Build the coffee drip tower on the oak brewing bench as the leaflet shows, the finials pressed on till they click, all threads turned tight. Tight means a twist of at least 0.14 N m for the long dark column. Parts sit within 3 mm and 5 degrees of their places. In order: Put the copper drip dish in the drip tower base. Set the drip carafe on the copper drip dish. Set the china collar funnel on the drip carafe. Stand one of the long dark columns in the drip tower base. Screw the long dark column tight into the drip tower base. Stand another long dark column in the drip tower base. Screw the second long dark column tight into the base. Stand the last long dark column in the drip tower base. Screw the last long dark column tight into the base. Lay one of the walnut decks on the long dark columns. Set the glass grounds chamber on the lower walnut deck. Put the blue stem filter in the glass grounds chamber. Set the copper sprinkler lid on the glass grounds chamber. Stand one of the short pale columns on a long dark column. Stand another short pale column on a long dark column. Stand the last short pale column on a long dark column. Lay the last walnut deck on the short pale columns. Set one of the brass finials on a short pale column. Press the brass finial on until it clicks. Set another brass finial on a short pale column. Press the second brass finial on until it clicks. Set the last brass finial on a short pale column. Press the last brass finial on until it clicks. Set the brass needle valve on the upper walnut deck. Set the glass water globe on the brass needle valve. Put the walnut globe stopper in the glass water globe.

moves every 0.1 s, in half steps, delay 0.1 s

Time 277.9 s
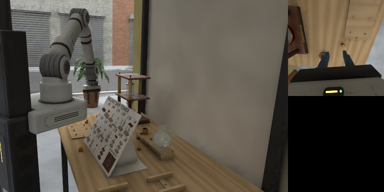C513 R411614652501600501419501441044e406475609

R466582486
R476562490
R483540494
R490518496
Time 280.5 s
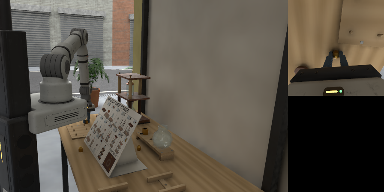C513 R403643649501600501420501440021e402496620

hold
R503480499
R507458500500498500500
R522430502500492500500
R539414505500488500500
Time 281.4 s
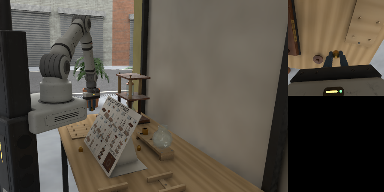C513 R414618651500600501428501431021e408478610

R555396510500480500500
R555396510500480500500
R554396512500478500500
R553398514498478499500
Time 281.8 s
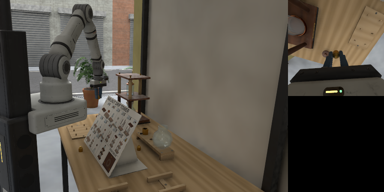C513 R426596653500600501438501421021e413465599

R554398515498476499500
R559398515500476500500
R558400517500474500500
R559402518500472500500
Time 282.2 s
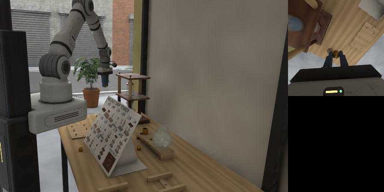C513 R437575656500600501453501412021e416456589

R564406521500468500500
R571414525500466500500
R586432532498460499500
R595448540498454499500
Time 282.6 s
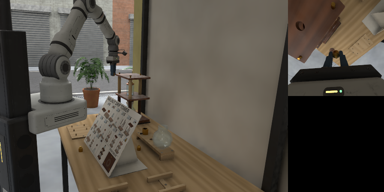C513 R451556660500600501475501403021e420453584

R601460546500450500500
R600462548501450498500
R599462550501452498500
R597464553500454500500
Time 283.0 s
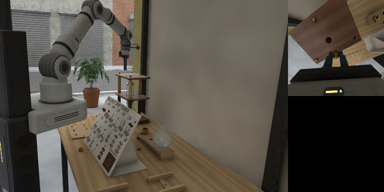C513 R472548669500600500509500400021e429460589

R593474558500456500500
R591486559501460498500
R578512553501468498500
R566538546500476500500
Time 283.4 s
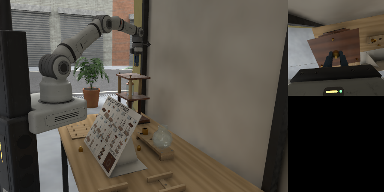C513 R492543682500600500541500409021e444485602

R544550532500484500500
R523546519
R507524507501496498500
hold
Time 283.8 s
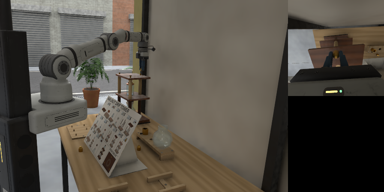C513 R498552686500600500548500412021e449503608

hold
hold
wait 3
R498500499
R495504497
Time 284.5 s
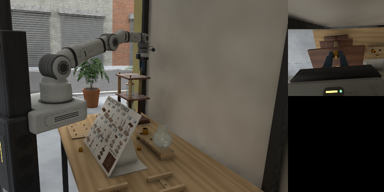C513 R499552687501600500548500412021e449503608

R493506496
R492504495
R492506495
R492506495
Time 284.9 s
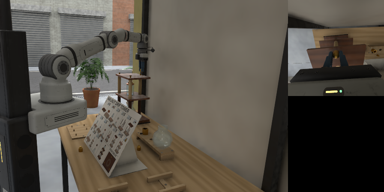C513 R497553686501600500548500412021e448498607

R493506496
R495506497
R497508498
R498512499
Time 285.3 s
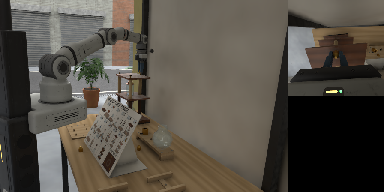C513 R496555685501600500548500412021e447494606

R500512500
R500512500
R500510500
R498510499
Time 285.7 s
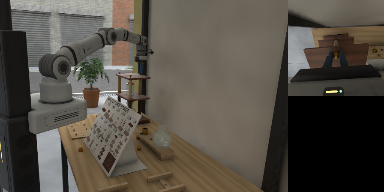C513 R496557685501600500548500412021e447495606

R498508499
hold
R500500500
hold
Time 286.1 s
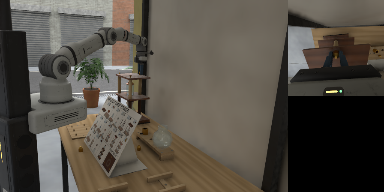C513 R496558685501600500548500412021e447494606

hold
hold
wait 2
R500500500500500500510
R500500500500500500505
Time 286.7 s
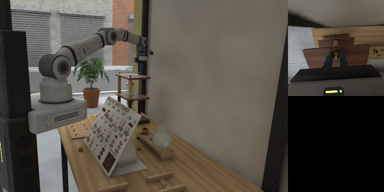C513 R496558685501600500548500412021e447495606

hold
hold
R498490499
R498476499
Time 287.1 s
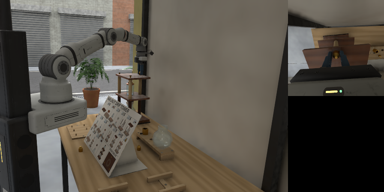C513 R496558685501600500548500412026e447495606

R500466500
R501468498
R501478498
hold
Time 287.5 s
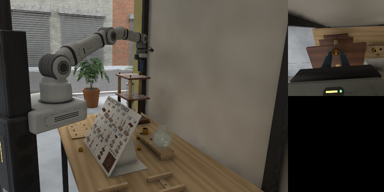C513 R496553685501600500548500412026e447494606

R500496500
hold
R500500500500500500474
hold
hold
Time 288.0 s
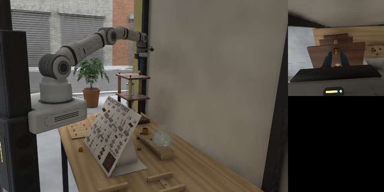C513 R496552685501600500548500412026e447494606

hold
hold
hold
hold
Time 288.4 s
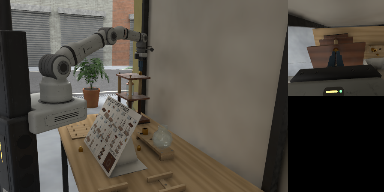C513 R496552685501600500548500412000e447494606

hold
R498502499
R498508499
R500512500
R500516500
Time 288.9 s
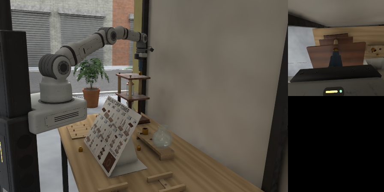C513 R496552685501600500548500412000e447494606

R500520500
R500522500
hold
R500522500
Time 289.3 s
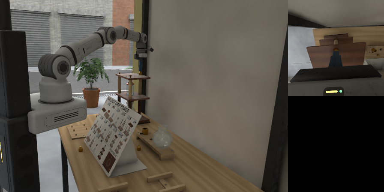C513 R496553685501600501548500412000e447493606

R500514500
R500500500
R502494501
R500492500
hold
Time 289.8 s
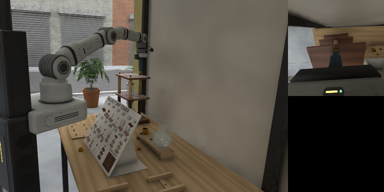C513 R496552685501600500548500412000e447494606

hold
hold
R500482500
R497462493
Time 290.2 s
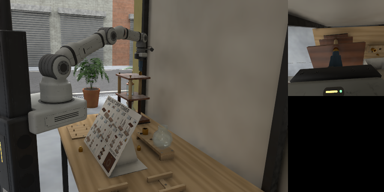C513 R496552685501600500548500412000e447494606

R483446471
R467448447
R458476431
R460516435500500500540
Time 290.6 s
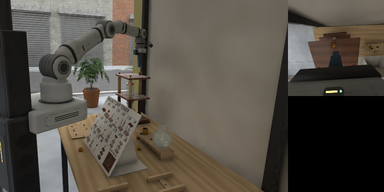C513 R492542678501600500548500412000e441476597

R473538457499500502540
R488534478499500502540
R495520492500500500540
R499508497500500500538
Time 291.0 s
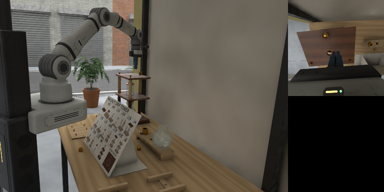C513 R487548670500600500548500412011e439469593

hold
hold
hold
hold
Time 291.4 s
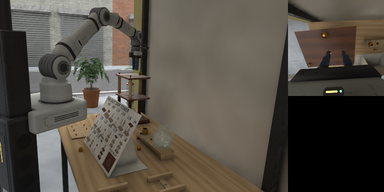C513 R487549670500600500548500412045e439469593

hold
B497500500
B488500500
B476500500
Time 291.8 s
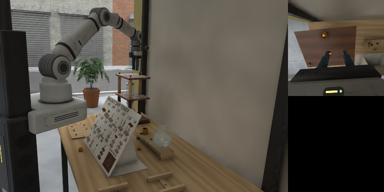C513 R487549670500600500548500412044e439469593

B464500500
B455500500
B448500500
B444500500
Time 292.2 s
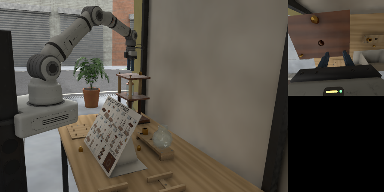C513 R477549657500600500548500412044e431469582

B444500500
R498498499 B449500500
B456500500
B466500500
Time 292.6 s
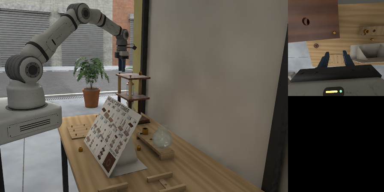C513 R464549639501600500548500412044e418469564

B479500500
hold
hold
hold
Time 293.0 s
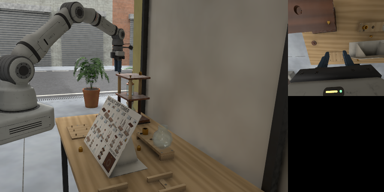C513 R460549634500600500548500412044e412469556

hold
hold
hold
R493508484
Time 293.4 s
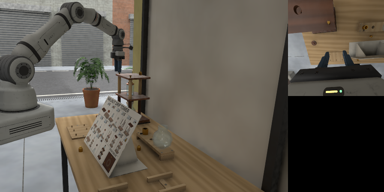C513 R460549634500600500548500412044e412469556

R486516465
R475526438
R470536420
R464542407
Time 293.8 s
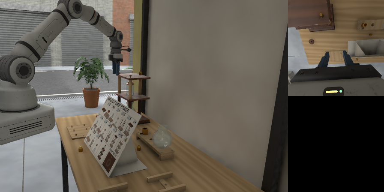C513 R457553625501600500548500412044e410464552

R461544403
R460544402
R461544400
R461544400
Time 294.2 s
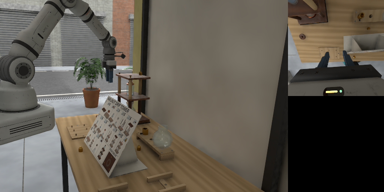C513 R449562606501600501548500412044e406454542

R460546402
R461546403
R463548404
R464556410
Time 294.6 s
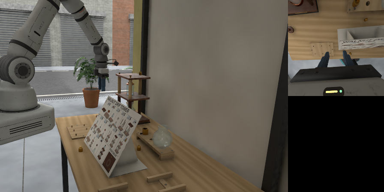C513 R441572585501600501548500412044e403447534

R466570418
R472582428
R475588435
R475590438
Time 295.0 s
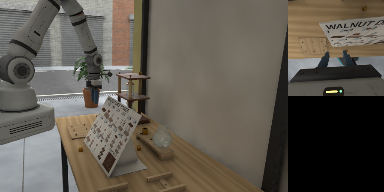C513 R434590568500600500548500412044e406449533

R474592436
R474592436
R475592438
R476590436
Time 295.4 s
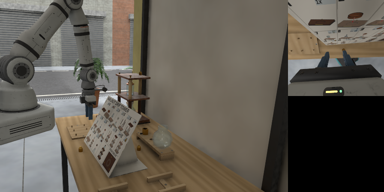C513 R429606556500600500548500412044e414456539

R475590438
R477582443
R480574450500500500500
R484554462
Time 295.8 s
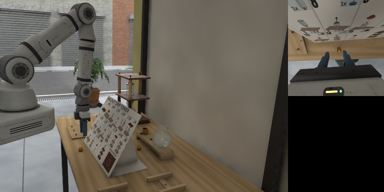C513 R425624544500600500548500412044e427471547

R490536475
R496518488
hold
hold
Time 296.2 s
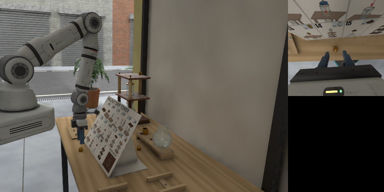C513 R423631539500600500548500412044e434481550

R500498500
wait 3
R499512502
R496526502
R496542502
